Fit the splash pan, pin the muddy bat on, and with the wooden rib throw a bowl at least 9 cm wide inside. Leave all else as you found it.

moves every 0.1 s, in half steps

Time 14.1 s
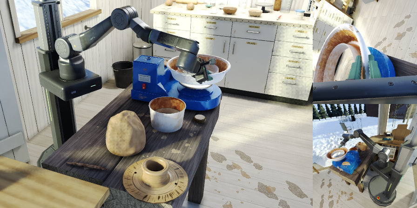C528 R572650601559554560517564425014e465582616

R490514511
R493502505505500503500
hold
R496496500505500503500
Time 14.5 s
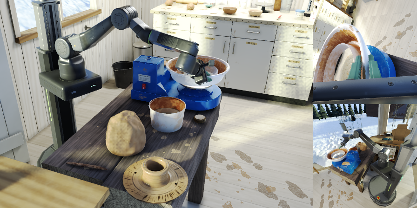C528 R571652602558555560517564425014e466581616

hold
hold
R496502503
R495510504
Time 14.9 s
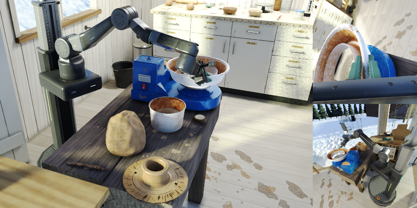C528 R571653602558555560516564425014e466582616

R495522506
R495530506
R495538504
R496542503506498501500
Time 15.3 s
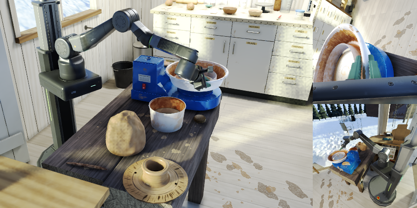C528 R571661603558555560516565425014e467584616

R495540502
R496536500504500500500
R497526501
R497520501
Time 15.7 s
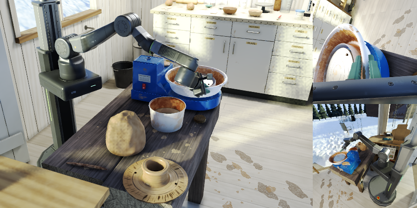C528 R571669603558554561517565426014e469589615

R496518500
R496514500
R497508501
hold
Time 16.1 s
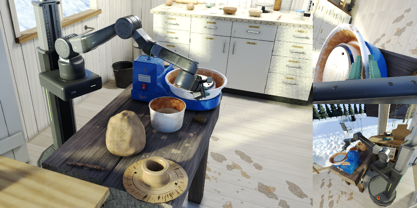C528 R571672603558554561517565426014e470592614

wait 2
R496500500
R496502498
R496502498
hold
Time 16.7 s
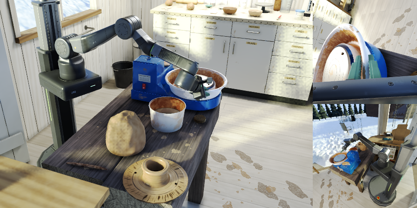C528 R571672603558554561516566426014e470592614

R496502500
hold
R498496499504500500500
hold
R497496501
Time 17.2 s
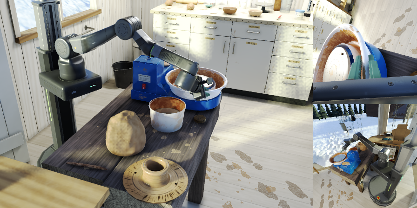C528 R571672602558554561516566427014e470593614

hold
R497496501
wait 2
R497496501504500500500
R497496501504500500524
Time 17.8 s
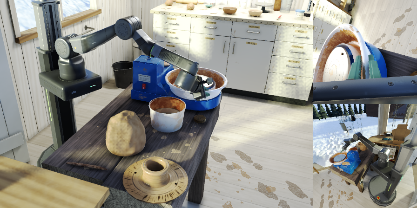C528 R571672602558554561516566427014e470593614

R497498501500500500500
hold
R497498501
hold
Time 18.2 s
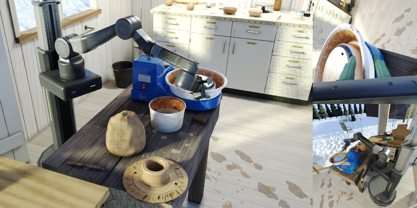C528 R571672602558554561516566426038e470592614

hold
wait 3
R496496500496500498500
hold
R496496500
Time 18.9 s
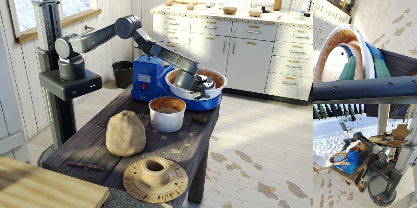C528 R570672602558555560517565426038e470592614

hold
hold
R489492494
R481486488
R475474478
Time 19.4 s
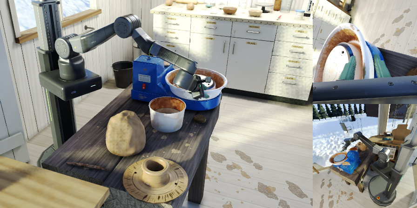C528 R569671601558555560517565426038e469590613

R473462474
R467444469
R465430464
R465420455497502494500
